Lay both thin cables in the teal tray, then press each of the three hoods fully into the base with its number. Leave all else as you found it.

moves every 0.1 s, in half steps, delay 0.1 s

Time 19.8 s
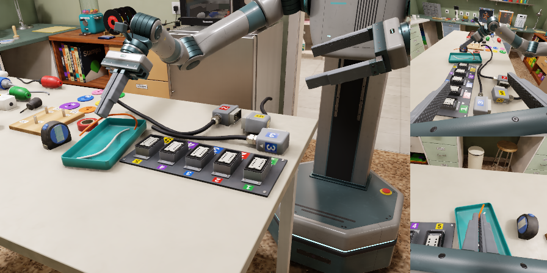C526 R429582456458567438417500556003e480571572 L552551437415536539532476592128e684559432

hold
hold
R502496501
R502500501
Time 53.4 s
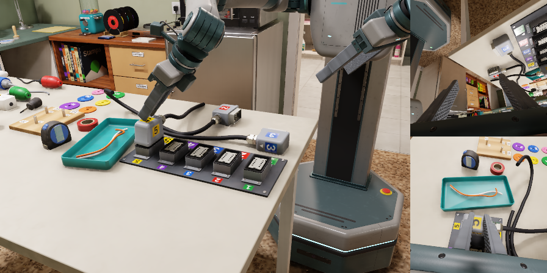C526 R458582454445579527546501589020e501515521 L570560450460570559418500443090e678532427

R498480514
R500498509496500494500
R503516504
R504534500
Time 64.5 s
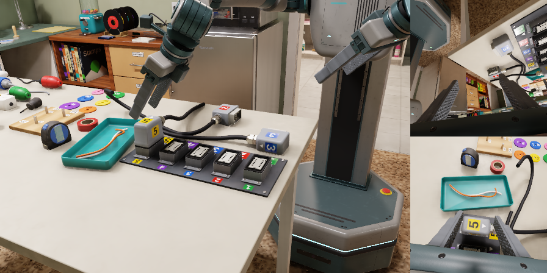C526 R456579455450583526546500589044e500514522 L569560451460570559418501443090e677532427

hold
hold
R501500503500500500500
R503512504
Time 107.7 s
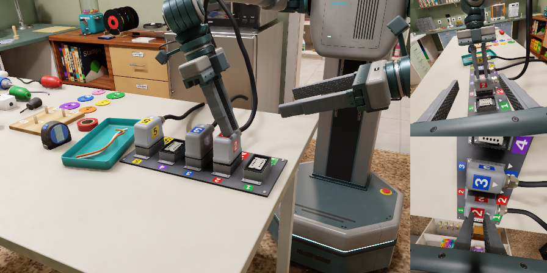C526 R508583428534593482546500589022e499509524 L535561412416534543546500589090e658557433

R503490504502500501540
R504496502500500500531
L502500501
hold
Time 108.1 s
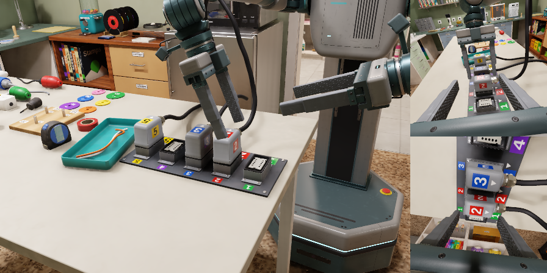C526 R509582428533593483546500589084e500509524 L535560412416534543545500589090e659557433

R496506505
R485530508
R477544511
R480536510
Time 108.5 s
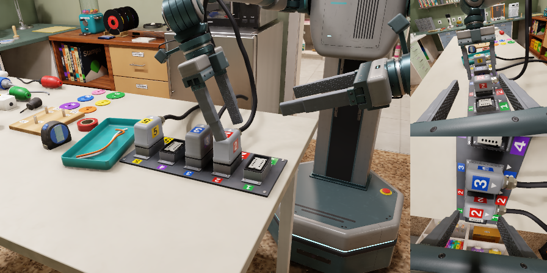C526 R507585428534593483546500589084e499511524 L535560412416534543545500589090e659557433

hold
hold
hold
R501500503500500500460
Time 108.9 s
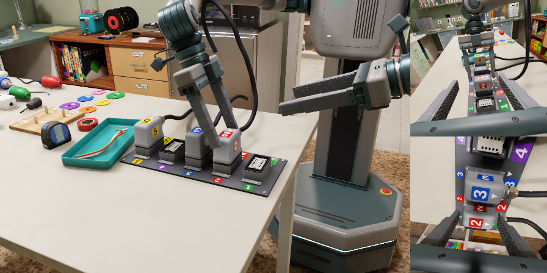C526 R505587429534593483546500589084e498512524 L535560412416534543545500589090e659557433

R501500503500500500460
R502500501500500500490
R502500501500500500490
R502500501500500500490
hold
R501498503
R501492503
R501488503
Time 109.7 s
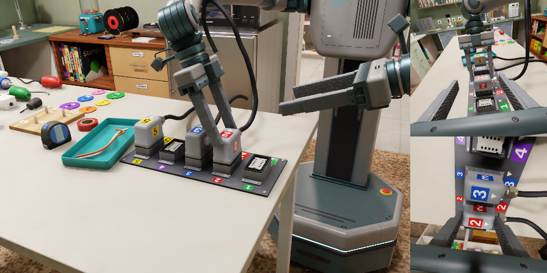C526 R505587429534593483546500589069e498512524 L535560412416534543545500589090e659557433

hold
hold
R502468501500500500515
R504452500
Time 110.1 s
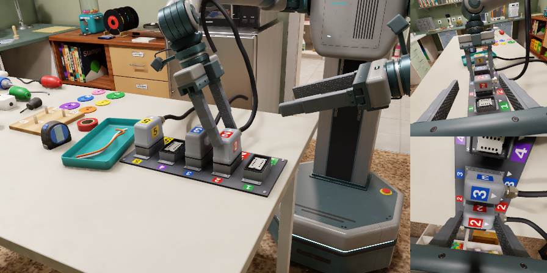C526 R505587429534593483546500589070e498512525 L535560412416534543545500589090e659557433

R514448494
R521464488
R519478487
hold
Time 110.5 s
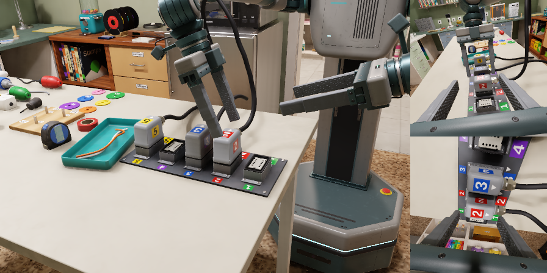C526 R507580427534593483546500589084e501509523 L535560412416534543545500589090e659557433

R507494499
R504496502500500500460 L501498503
R503498504500500500460
R503498504500500500460
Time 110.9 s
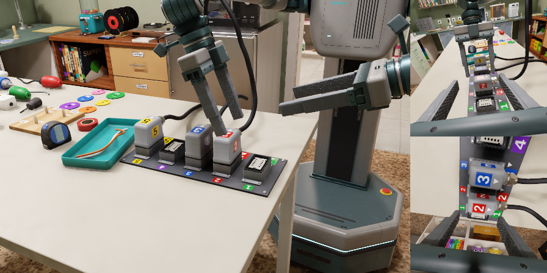C526 R508579427534593483546500589066e501508522 L535560412416534543545500589090e659557433

R503500504499500502469
hold
R501498503
R499500502500500500500
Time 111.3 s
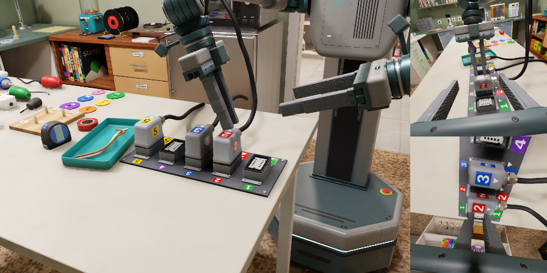C526 R509579427533593483546500589020e501508523 L535560412416534543545500589090e659557433

R501510503
R501522503
R498536504
R496544505
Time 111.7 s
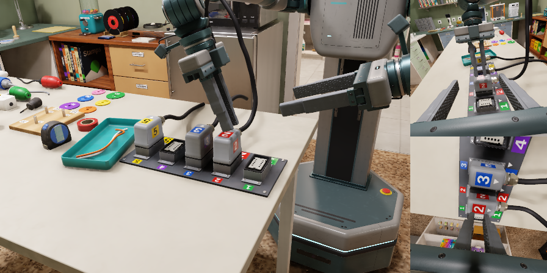C526 R508581427533593483546500589020e501510522 L535560412416534543545500589090e659557433

R495546506
R494548508
R494552508
hold
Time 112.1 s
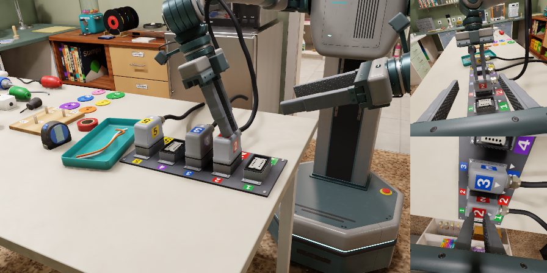C526 R508583426534592481546502589019e500512522 L536560412416534542545501589090e659557433

R497552507
hold
L496500500
hold
